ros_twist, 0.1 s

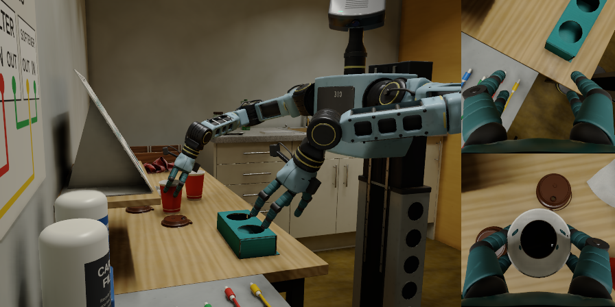R 547 -333 87, 44 -9 -89, -20 -98 0, 63, tips 19 -38 131, 19 41 131, -19 38 131, -19 -37 131. L 401 247 161, 24 -44 -86, -88 -47 0, 99, tips 18 58 131, 19 -58 131, -19 -58 131, -19 58 131. Base. Camera 751 1012 415, -30 -94 -15, -95 30 1

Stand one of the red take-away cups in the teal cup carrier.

right_twist: {linear: {x: 0.000, y: 0.000, z: 0.000}, angular: {x: 0.00, y: 0.00, z: 0.00}}
right_gripper: {position: 0.048}
right_thumb: {thumb_x: 0.000, thumb_y: 0.000, thumb_z: 0.000}
right_index: {index_x: 0.000, index_y: 0.000, index_z: 0.000}
right_middle: {middle_x: 0.000, middle_y: 0.000, middle_z: 0.000}
right_ring: {ring_x: 0.000, ring_y: 0.000, ring_z: 0.000}
left_twist: {linear: {x: 0.000, y: 0.000, z: 0.000}, angular: {x: 0.00, y: 0.00, z: 0.00}}
left_gripper: {position: 0.100}
left_thumb: {thumb_x: 0.000, thumb_y: 0.000, thumb_z: 0.000}
left_index: {index_x: 0.000, index_y: 0.000, index_z: 0.000}
left_middle: {middle_x: 0.000, middle_y: 0.000, middle_z: 0.000}
left_ring: {ring_x: 0.000, ring_y: 0.000, ring_z: 0.000}
cmd_vel: {linear: {x: 0.000, y: 0.000}, angular: {z: 0.00}}
